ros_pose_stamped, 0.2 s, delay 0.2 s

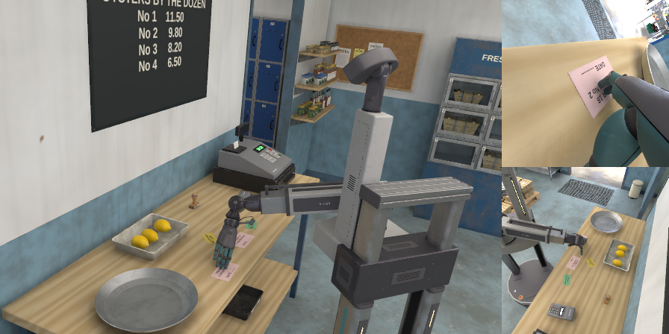R 214 569 899, 18 17 -97, -91 40 -10, 93, tips 15 -37 105, 21 130 99, 4 132 102, -13 132 99, -32 124 77. Camera -1243 1150 1895, 85 -39 -35, -38 -92 9
pose: {position: {x: 0.2136, y: 0.5687, z: 0.8992}, orientation: {x: -0.547, y: 0.828, z: 0.022, w: 0.122}}
gripper: {position: 0.0931}
thumb: {thumb_x: 0.0154, thumb_y: -0.0375, thumb_z: 0.1052}
index: {index_x: 0.0214, index_y: 0.1302, index_z: 0.0987}
middle: {middle_x: 0.0043, middle_y: 0.1318, middle_z: 0.1023}
ring: {ring_x: -0.0127, ring_y: 0.1324, ring_z: 0.0989}
little: {little_x: -0.0319, little_y: 0.1239, little_z: 0.0767}

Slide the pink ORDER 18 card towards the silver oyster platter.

pose: {position: {x: 0.1669, y: 0.5886, z: 0.8973}, orientation: {x: -0.560, y: 0.819, z: 0.022, w: 0.123}}
thumb: {thumb_x: 0.0154, thumb_y: -0.0377, thumb_z: 0.1049}
index: {index_x: 0.0218, index_y: 0.1299, index_z: 0.0989}
middle: {middle_x: 0.0052, middle_y: 0.1315, middle_z: 0.1035}
little: {little_x: -0.0324, little_y: 0.1236, little_z: 0.0770}
